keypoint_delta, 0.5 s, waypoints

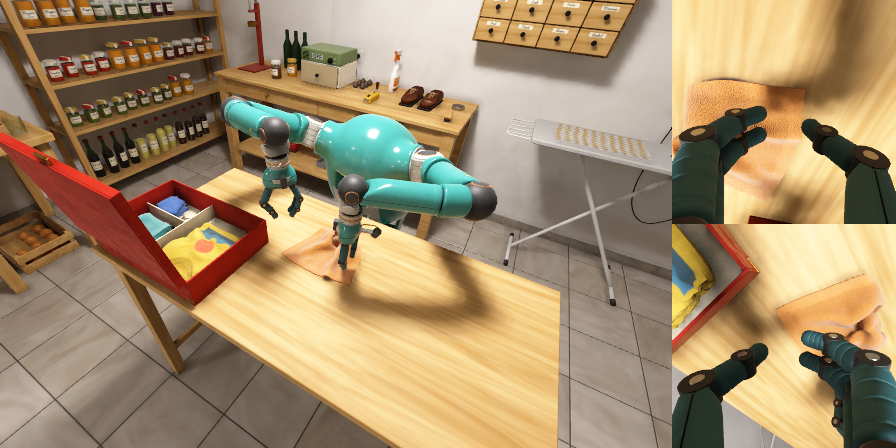R -124 549 722, 4 100 -4, 91 -2 42, 30, tips 0 -24 145, 12 24 146, -12 22 146. L 61 638 632, 0 100 2, -27 2 -96, 33, tips 0 26 146, 12 -24 147, -12 -25 147. Base. Camera 714, 3 63 78, 100 -5 0

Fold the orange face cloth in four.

R513565475502503504491499536t500498501i500500501m500502501 L492525484500502503502498511t500500500i500499500m500500500 B500500500
